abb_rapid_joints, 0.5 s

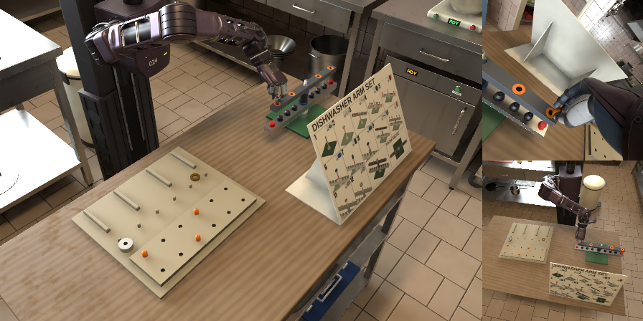R joints 119 4 -120 96 75 -70 109, 533 56 163, 6 -1 -100, 97 -23 6, 5, tips 12 30 104, 21 47 106, 5 48 105, -8 36 47, -18 35 43. Torso joints 675. Base. Camera 987 -953 913, -36 64 -68, 86 51 1
MoveAbsJ [118.9,3.8,-120.1,96.4,75.3,-69.9,109.1], vmax, fine, tool0;
g_MoveTo 4.6;
Set_thumb [12.1,30.2,104.3];
Set_index [21.2,46.8,105.8];
Set_middle [4.9,48.0,105.0];
Set_ring [-8.2,35.9,47.1];
Set_little [-18.4,35.4,42.5];
Set_torso [674.9];
Set_base [0.0,0.0,0.0];

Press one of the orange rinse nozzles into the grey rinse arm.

MoveAbsJ [117.5,4.3,-120.4,97.4,72.5,-68.5,112.0], vmax, fine, tool0;
g_MoveTo 0.0;
Set_thumb [15.8,50.3,96.2];
Set_index [17.6,34.2,100.8];
Set_middle [4.5,37.9,100.0];
Set_ring [-8.3,36.1,47.0];
Set_little [-18.2,35.4,42.4];
